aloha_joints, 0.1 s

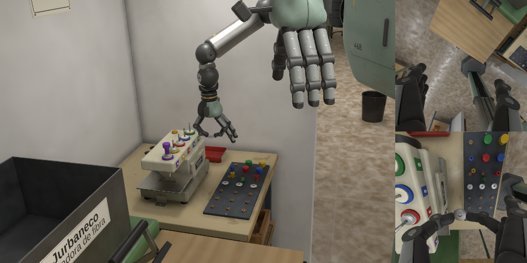R joints 83 74 -110 92 -64 -3 -46, 443 -501 207, 0 0 -100, -90 43 0, 19, tips 0 -21 129, 23 86 141, 0 16 131, -23 86 141. L joints -17 140 38 112 -78 47 -128, 442 300 624, 0 0 -100, 0 -100 0, 126, tips 0 76 145, 23 -74 147, 0 -74 147, -23 -74 147. Torso joints 923. Base. Camera 678 895 803, -12 -92 -37, -99 16 -7
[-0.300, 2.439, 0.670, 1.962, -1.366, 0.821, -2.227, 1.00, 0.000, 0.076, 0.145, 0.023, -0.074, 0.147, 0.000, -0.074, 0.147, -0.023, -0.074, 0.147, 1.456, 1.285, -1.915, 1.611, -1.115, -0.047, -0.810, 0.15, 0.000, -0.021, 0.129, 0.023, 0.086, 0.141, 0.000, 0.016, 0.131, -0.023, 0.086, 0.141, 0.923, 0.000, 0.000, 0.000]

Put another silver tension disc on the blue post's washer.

[-0.300, 2.439, 0.670, 1.961, -1.366, 0.821, -2.228, 1.00, 0.000, 0.076, 0.145, 0.023, -0.074, 0.147, 0.000, -0.074, 0.147, -0.023, -0.074, 0.147, 1.508, 1.242, -1.887, 1.469, -1.198, 0.014, -0.879, 0.03, 0.000, -0.018, 0.128, 0.023, 0.087, 0.140, 0.000, 0.011, 0.129, -0.023, 0.086, 0.141, 0.923, 0.000, 0.000, 0.000]
